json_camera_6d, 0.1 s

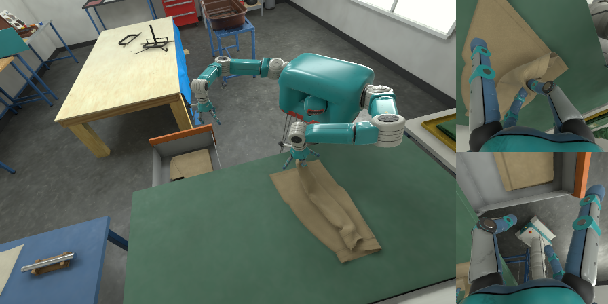R -115 -195 1219, 12 65 75, 68 -61 41, 66, tips 0 -40 123, 92 0 112, 0 40 123, -96 0 109. L 351 47 1003, 32 58 75, -21 -73 65, 1, tips 0 0 122, 85 0 118, 0 -14 122, -83 0 119. Base. Camera 1190, -12 -64 -76
{"right": {"position": [-0.115, -0.195, 1.219], "rotation": [-0.727, -0.457, 0.512, 0.675, -0.612, 0.412], "gripper": 0.066, "thumb": [0.000, -0.040, 0.123], "index": [0.092, 0.000, 0.112], "middle": [0.000, 0.040, 0.123], "ring": [-0.096, 0.000, 0.109]}, "left": {"position": [0.351, 0.047, 1.003], "rotation": [-0.923, 0.369, 0.110, -0.214, -0.730, 0.649], "gripper": 0.001, "thumb": [0.000, 0.000, 0.122], "index": [0.085, 0.000, 0.118], "middle": [0.000, -0.014, 0.122], "ring": [-0.083, 0.000, 0.119]}, "base": [0.000, 0.000, 0.000]}

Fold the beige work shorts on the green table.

{"right": {"position": [-0.115, -0.195, 1.219], "rotation": [-0.727, -0.457, 0.512, 0.675, -0.612, 0.412], "gripper": 0.066, "thumb": [0.000, -0.041, 0.122], "index": [0.096, 0.000, 0.108], "middle": [0.000, 0.040, 0.123], "ring": [-0.096, 0.000, 0.109]}, "left": {"position": [0.342, 0.055, 1.010], "rotation": [-0.889, 0.421, 0.181, -0.215, -0.732, 0.647], "gripper": 0.000, "thumb": [0.000, -0.021, 0.104], "index": [0.085, 0.000, 0.118], "middle": [0.000, 0.017, 0.099], "ring": [-0.085, 0.000, 0.117]}, "base": [0.000, 0.000, 0.001]}
